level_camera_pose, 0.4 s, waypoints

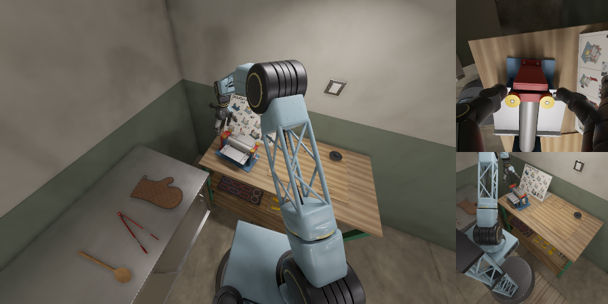R -20 693 749, 0 100 1, 56 -1 83, 79, tips 0 -52 176, 30 112 168, 0 50 178, -30 108 170. Base. Head 17 52. Camera 1767, 1 79 62, 100 -1 0
R495673437500600501556499583079t500500500i500500500m500500500r500500500 B500500500 E500500

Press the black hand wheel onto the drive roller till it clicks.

R495669437500600501556499583085t500497500i500511491m500503500r500516487 E499500
